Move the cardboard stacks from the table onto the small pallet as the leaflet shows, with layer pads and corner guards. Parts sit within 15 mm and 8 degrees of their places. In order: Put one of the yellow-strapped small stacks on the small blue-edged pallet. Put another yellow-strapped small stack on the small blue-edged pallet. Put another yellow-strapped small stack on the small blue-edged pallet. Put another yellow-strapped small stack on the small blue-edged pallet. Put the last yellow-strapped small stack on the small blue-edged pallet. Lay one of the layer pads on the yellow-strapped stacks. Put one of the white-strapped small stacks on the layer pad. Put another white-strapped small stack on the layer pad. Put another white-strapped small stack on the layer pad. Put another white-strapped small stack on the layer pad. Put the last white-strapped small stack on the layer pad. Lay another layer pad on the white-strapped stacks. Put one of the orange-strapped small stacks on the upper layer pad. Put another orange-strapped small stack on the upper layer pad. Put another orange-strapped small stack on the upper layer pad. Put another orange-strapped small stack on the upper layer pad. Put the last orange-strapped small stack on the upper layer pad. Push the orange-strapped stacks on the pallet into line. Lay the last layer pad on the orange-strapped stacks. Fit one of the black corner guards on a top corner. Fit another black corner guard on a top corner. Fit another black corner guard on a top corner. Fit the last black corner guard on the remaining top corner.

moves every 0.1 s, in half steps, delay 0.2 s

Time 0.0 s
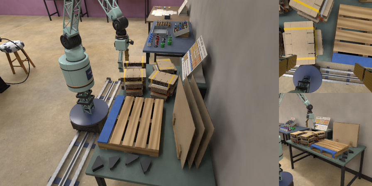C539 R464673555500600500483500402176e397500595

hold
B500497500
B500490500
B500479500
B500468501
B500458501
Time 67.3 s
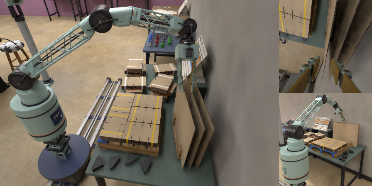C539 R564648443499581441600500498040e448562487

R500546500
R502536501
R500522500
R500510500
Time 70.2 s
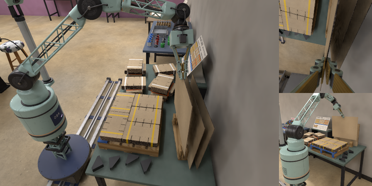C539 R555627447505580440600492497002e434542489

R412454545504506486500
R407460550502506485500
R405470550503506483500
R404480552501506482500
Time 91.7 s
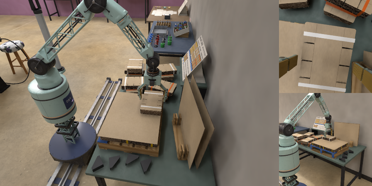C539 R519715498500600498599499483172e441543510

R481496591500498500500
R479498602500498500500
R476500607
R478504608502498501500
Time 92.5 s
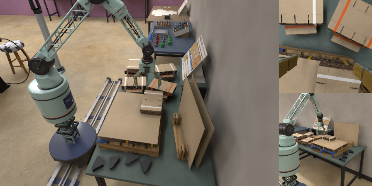C539 R510712536500600497599499485172e436536532

R477502605
R476502607
R476502607504498500500
R476502607
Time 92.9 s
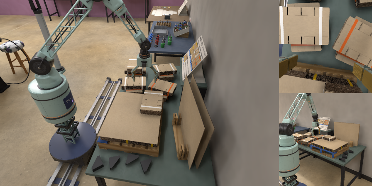C539 R505713559500600497599500487172e434535546

R477502605
R476502607503498502503
R476502607503496502500
R476502607
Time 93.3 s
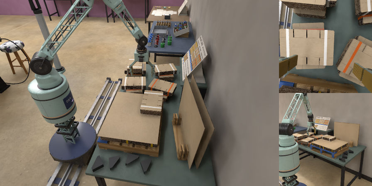C539 R499713582500600498599500488172e431535560

R478502608503498499500
R476502607
R477502605504498500500
R477504605
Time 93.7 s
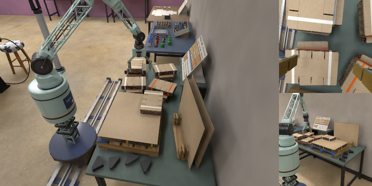C539 R494713605500600497600500490173e427537574

R476504607504498500500
R475502608
R478500608504496500500
R477504605
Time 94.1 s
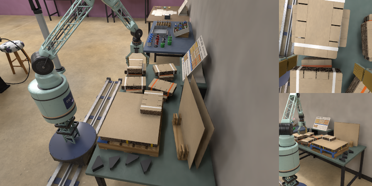C539 R488714628500600498600500491175e423540588

R479504597
R481502586503498499500
R486500562
R492502537
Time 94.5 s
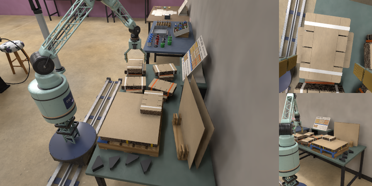C539 R483714649500600498600500493175e419544600

R498502515
R499500506
hold
hold
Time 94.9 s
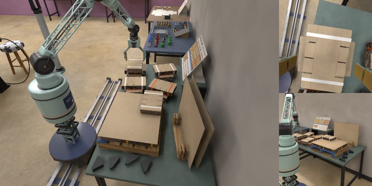C539 R482715656500600499600500493175e417546606

R503512499502500501500
R502524501
R502540501
R501546503
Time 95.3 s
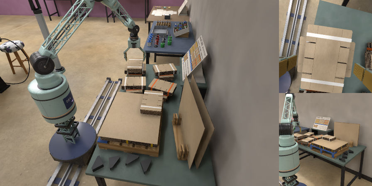C539 R482716656500600500600500493175e417546605

R502544501
R500532500
R498514499
hold
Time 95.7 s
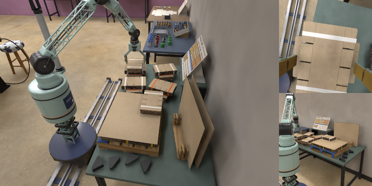C539 R482725657499600500600501493175e421552608

hold
hold
R500500500500502500466
hold
